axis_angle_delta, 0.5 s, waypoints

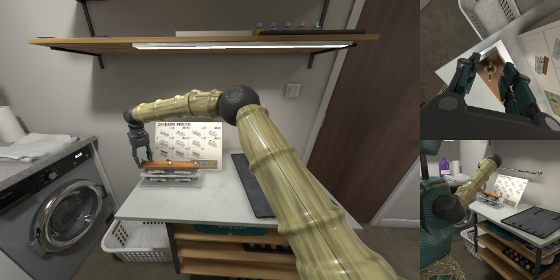R 806 210 141, -2 2 -100, 49 -87 -2, 46. Base. Camera 141 -17 540, 89 -16 -43, -18 -98 0

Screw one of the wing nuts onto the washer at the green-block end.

position: 0.0 0.0 -0.1; rotation: 0.00 -0.01 1.00 61.5
